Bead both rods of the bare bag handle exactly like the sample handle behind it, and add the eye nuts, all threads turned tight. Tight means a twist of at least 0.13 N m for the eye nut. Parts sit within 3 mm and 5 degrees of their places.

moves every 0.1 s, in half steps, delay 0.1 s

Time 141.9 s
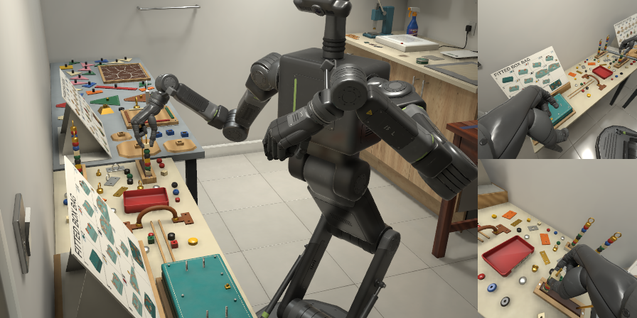C526 R424681668512596475410500457005t516533624i515561625m506545563r490543556l478542551e502677706 L527622511500592539600498506029t515484624i515422625m506456574r490459566l478461559e612625499

Rt500499500i500502500
R500502500t500498500i500502500
Rt500497500i500502500
Rt500494500i500505500m500500503r500498504l501498502
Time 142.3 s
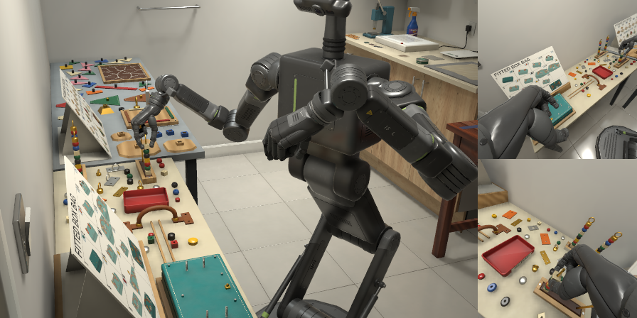C526 R424681668512596475410500457008t516531624i515564626m506545563r490543556l478542551e502677706 L527622511500592539600498506029t515484624i515422625m506456574r490459566l478461559e612625499

Rm500499504r500499503l500499503
R501500498m500499508r500498507l501498505
Rr500500504l500499504
Rr500500504
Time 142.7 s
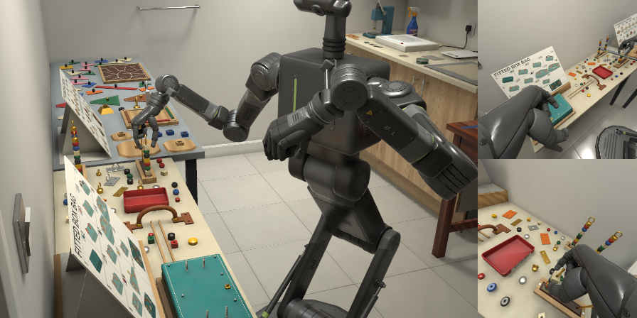C526 R424681668512596475410500457015t516526624i515569626m506543569r490541561l478540555e503677706 L527622511500592539600498506029t515484624i515422625m506456574r490459566l478461559e612625499

R500496500t500504501i500495500m500500504r500499504l501499504
R498494503500498500500
Rt500504500i500494500
R499496502500498500500t499506500i500494500
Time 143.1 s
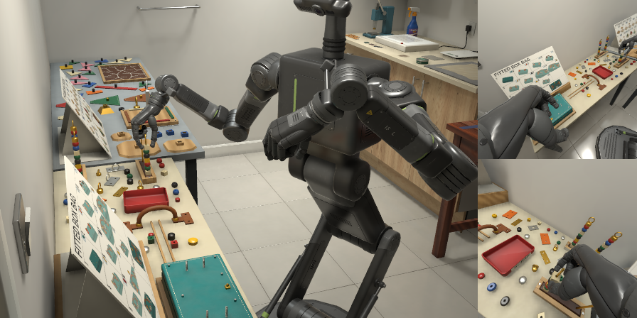C526 R424681668512596476410500456010t516529625i516564626m506543574r490540566l479539560e502677706 L527622511500592539600498506029t515484624i515422625m506456574r490459566l478461559e612625499

R500498500500498500500t499506500i500494500
Ri500494500
R500498500500502500500t501503498i501495498
R501498498500508500500t501509496i502490496m500500498r500500498l500501498
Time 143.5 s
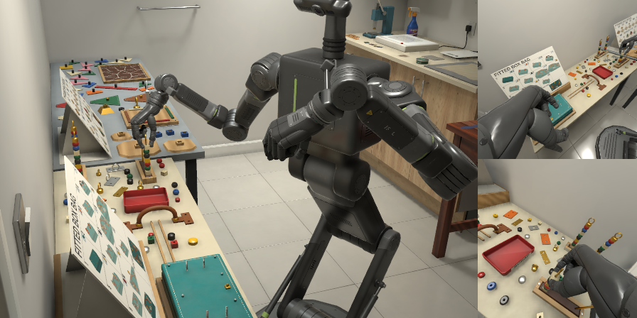C526 R424681668512596476410500456005t515531625i515561626m506543574r490540566l479539560e502677706 L528622511500592539600498506029t515484624i515422625m506456574r490459566l478461559e612625499

R503500499500512500500t502514495i503486495m500500497r500500497l500500497
R503500499500514500500t501515495i502486495m500500497l501500497
R500498500500510500500m500500497r500500497l501500497
Rm500500497r500500497
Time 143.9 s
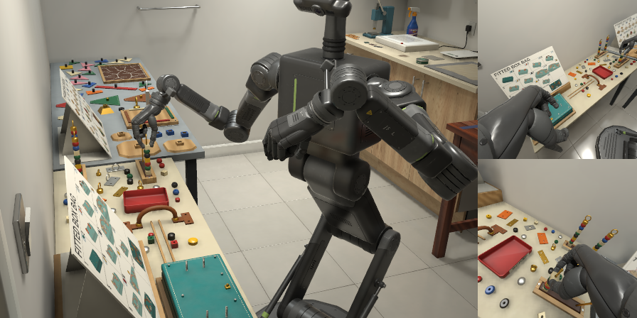C526 R424681668510596475407500462004t515532624i516560625m506543571r490540563l479539557e503678706 L527622511500592539600498506029t515484624i515422625m506456574r490459566l478461559e612625499

R500498500502502501500m500500497l500500498
Rm500500497r500500497l500500498
R501498498500500500500
R501498498t501511497i501490497m500500498
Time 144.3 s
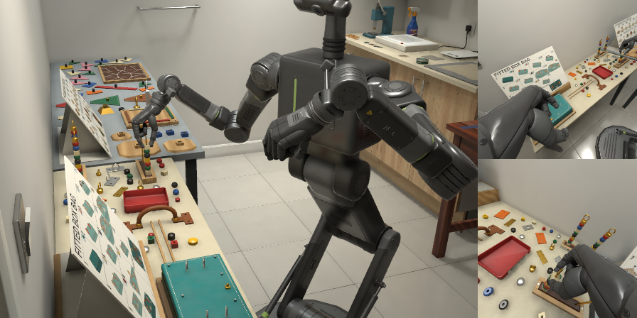C526 R424681668510596475407500464004t515532624i516560625m506544568r490540560l479539554e503678706 L527622511500592539600498506029t515484624i515422625m506456574r490459566l478461559e612625499

R501500498t500504499i500496499m500500501r500500501
Rt500499500i500501500l500500501
R500502500t500499500i500501500
R500502500t500498500i500501500
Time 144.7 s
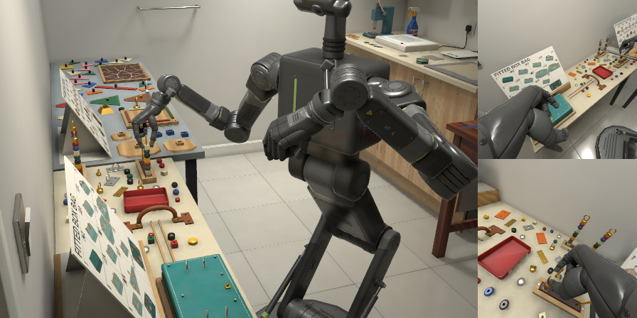C526 R424681668510596475407500463007t515531624i515562626m506544568r490540560l479539554e504678705 L527622511500592539600498506029t515484624i515422625m506456574r490459566l478461559e612625499

Rt500498500i500502500
R501498498t500494500i499507500m500500501r500500501l500500501
R501478498t500489500i499512499m500500502r500500503l500500502
R499450497t500488500i499513500m500499503r500501503l500500503
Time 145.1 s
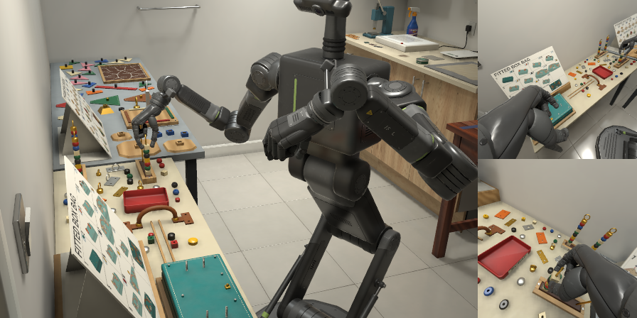C526 R424681668510596475407500463013t515527624i515566626m506544569r490540561l478539555e504678705 L527622511500592539600498506029t515484624i515422625m506456574r490459566l478461559e612625499

R493418492i500509500m500499503r500501503
R481402480500502500500m500500502r500500502
R454420448498510499500m500501503r500500502l501500502
R426452416497520498500
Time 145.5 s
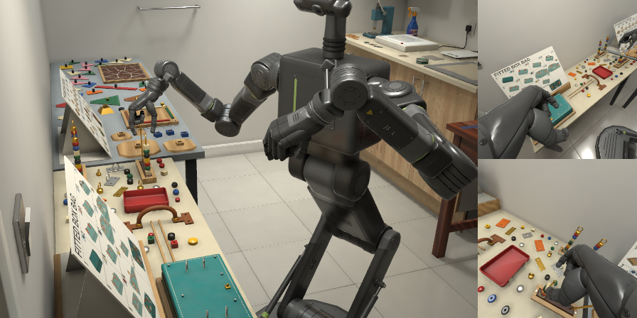C526 R422666666509596475407500464028t515517624i515577626m506543572r491540564l478539558e495673707 L528622511500592539600498506029t515484624i515422625m506456574r490459566l478461559e612625499

R408482396496528500500
R402496390495530501500l500500501
R400516396492530502500
R398532404492532502500e440492428
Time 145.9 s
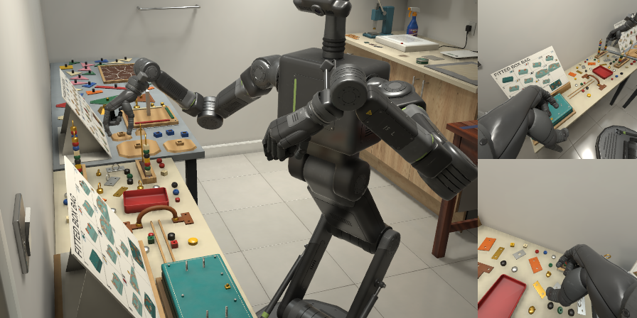C526 R401663644505595470401500484029t515516624i515577626m506544574r491540565l479539560e475663700 L527622511500592539600498506029t515484624i515422625m506456574r490459566l478461559e612625499

R400556417493532500500
R404576431495532501500
R411600451494532503500
R418614469494532503500
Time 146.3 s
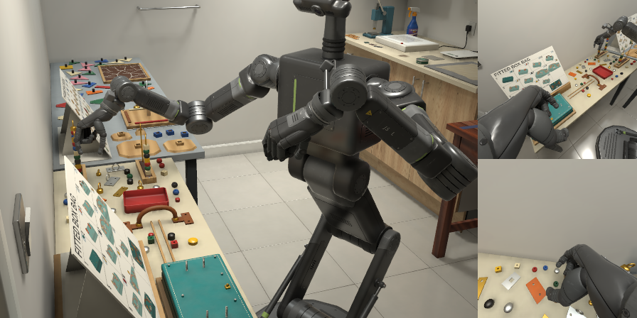C526 R381677630498594466400500506029t515516624i515577626m506544574r491540565l479539560e468665684 L527622511500592539600497506029t515484624i515422625m506456574r490459566l478461559e612625499

R430622485494530503500
R440618496495528501500
R457596498495522501500
R470568499496516502500
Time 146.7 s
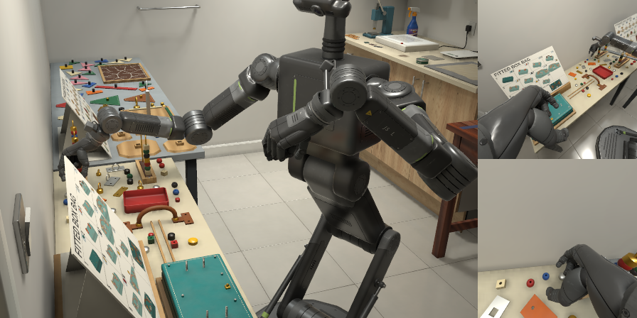C526 R369699628492592463403501524029t515516624i515577626m506544574r491540565l479539560e468669673 L527622511500592539600498506029t515484624i515422625m506456574r490459566l478461559e612625499

R485538498499510502500
hold
R503502499
hold
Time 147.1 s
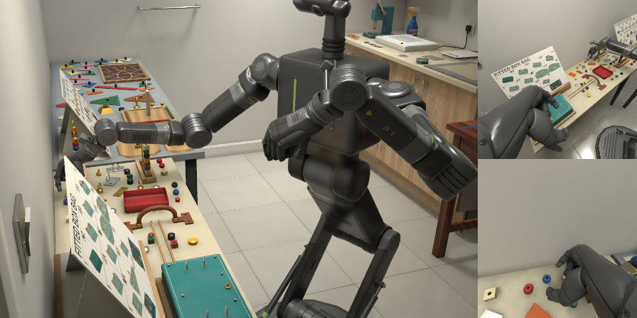C526 R366704628489592463404500528029t515516624i515577626m506544574r491540565l479539560e468669671 L527622511500592539600498506029t515484624i515422625m506456574r490459566l478461559e612625499

hold
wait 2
R502496504
hold
hold
